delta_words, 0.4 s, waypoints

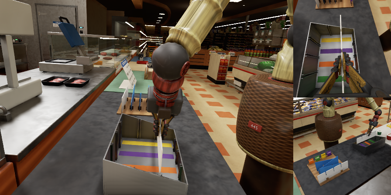R 60 287 558, 2 87 49, 100 -1 -2, 3. Camera 425, 2 30 95, 100 -6 0

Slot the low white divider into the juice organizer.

R right 1 down 22 away 1 tipaway 0 close 3
